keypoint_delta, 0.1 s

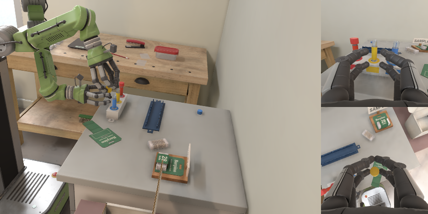R -127 469 934, 46 86 -24, -46 0 -89, 0, tips 18 -6 146, 18 7 146, -18 18 146, -18 -18 147. L -167 610 1119, 100 0 3, 3 0 -100, 25, tips 18 20 146, 18 -21 146, -18 -20 146, -18 21 147. Base. Camera 679, 6 50 87, 99 -11 0

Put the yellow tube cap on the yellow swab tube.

R510514554498504512501504510t500503499i500497499m500494498r500506498 L500500500500501495500501504t500500500i500500500m500500500r500500500 B500500500
